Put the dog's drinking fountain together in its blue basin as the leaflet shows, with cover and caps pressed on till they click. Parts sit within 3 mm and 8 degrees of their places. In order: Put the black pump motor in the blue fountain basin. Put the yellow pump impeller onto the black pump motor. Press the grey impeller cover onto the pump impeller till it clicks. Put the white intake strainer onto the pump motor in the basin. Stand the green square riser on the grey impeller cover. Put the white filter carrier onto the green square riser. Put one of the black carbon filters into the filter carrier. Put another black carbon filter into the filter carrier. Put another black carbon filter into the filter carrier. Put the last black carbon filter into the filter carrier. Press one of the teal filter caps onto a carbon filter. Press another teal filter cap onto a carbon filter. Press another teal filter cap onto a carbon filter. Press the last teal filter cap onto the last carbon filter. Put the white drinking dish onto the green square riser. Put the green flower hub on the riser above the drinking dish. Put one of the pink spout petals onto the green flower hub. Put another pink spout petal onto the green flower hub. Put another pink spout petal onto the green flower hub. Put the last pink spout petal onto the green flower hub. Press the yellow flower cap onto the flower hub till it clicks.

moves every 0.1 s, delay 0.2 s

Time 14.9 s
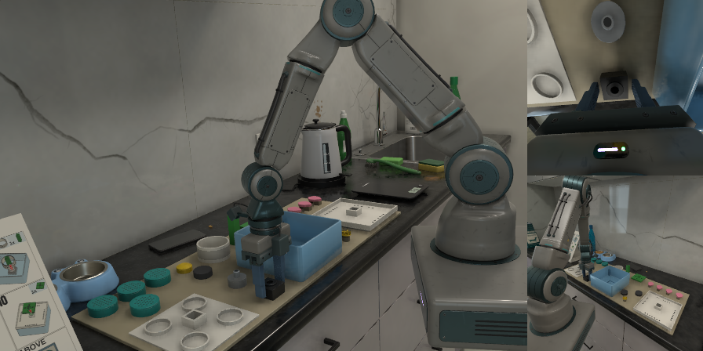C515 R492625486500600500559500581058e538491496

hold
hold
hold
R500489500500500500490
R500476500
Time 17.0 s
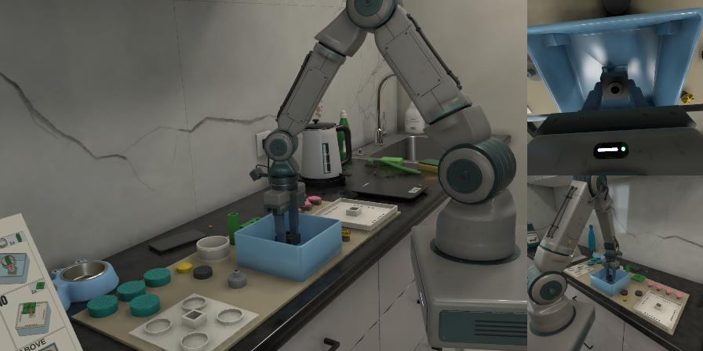C515 R504616529500600500559500581043e556486514

hold
hold
hold
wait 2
R501502501
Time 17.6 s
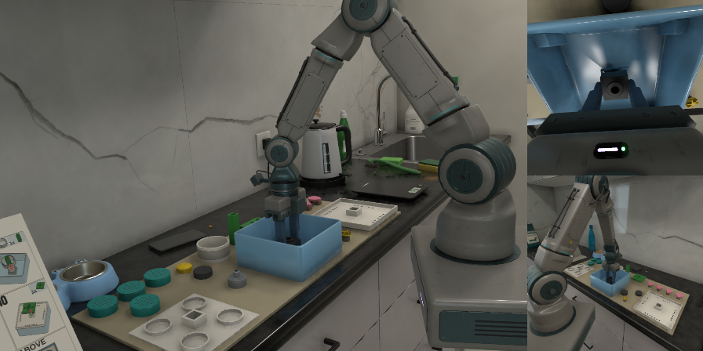C515 R504618529500600500559500581043e554488516

R503505501
R502506501
R501504500
R501504500
R501506500
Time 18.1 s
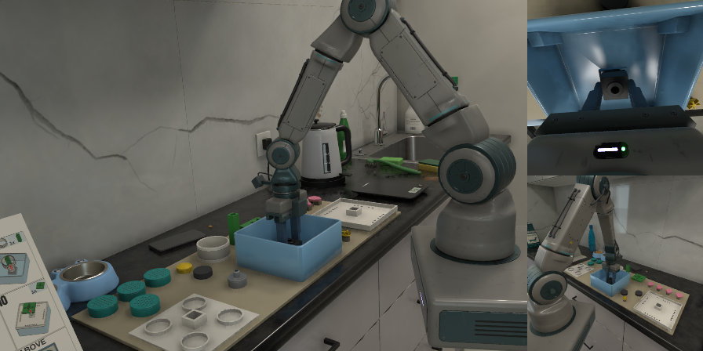C515 R505620529500600500559500581043e553488516

R500507500
R500509500
R501510500
hold
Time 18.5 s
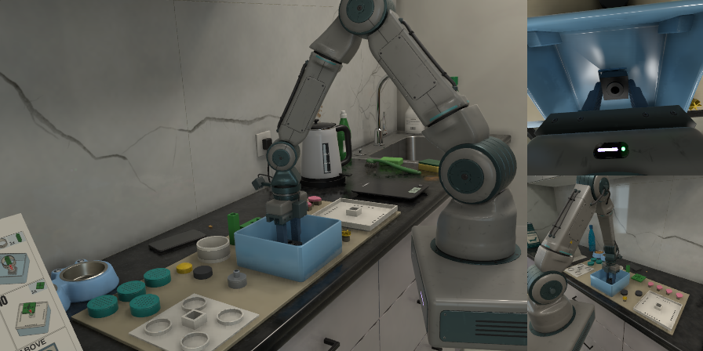C515 R505621529500600501559499581043e552489516

hold
R501503501
R501497501
R501492500
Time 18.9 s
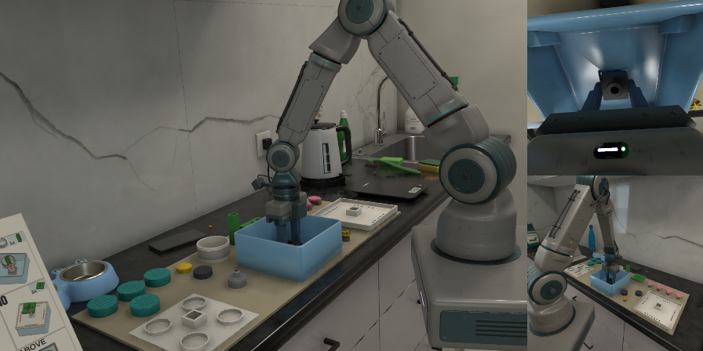C515 R505621529501600501559499581044e552489516

R500489499
R500492499
hold
hold
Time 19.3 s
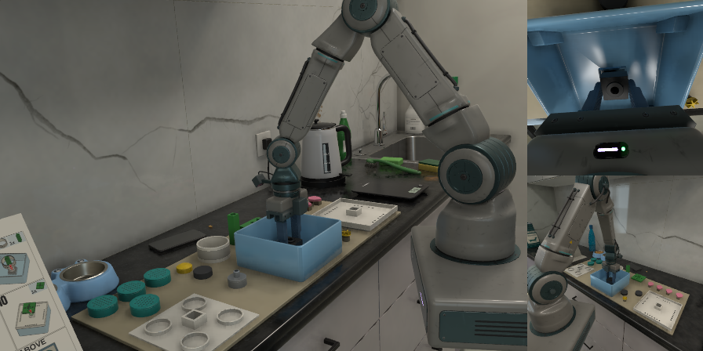C515 R505618529500600500559500581043e554487515

hold
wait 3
R499504499499500501500
R499508498499500502500
R500509498
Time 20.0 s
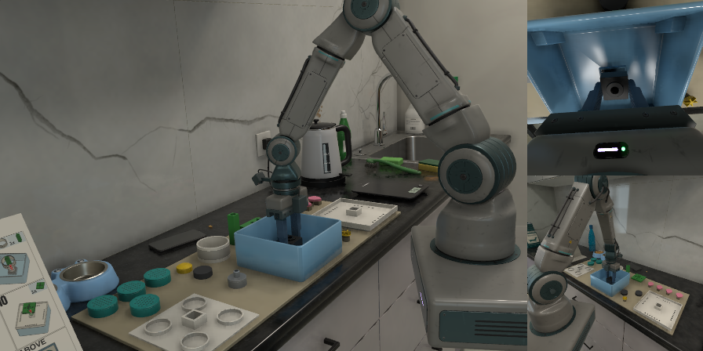C515 R505618529500600500559500581043e554487516

R500508499
R500507500
R500506501
hold
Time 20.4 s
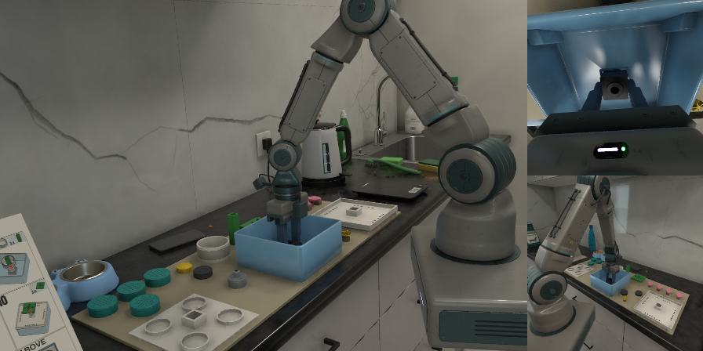C515 R505621529498600499559502581043e553489517

hold
hold
R500500499500500500510
hold
hold
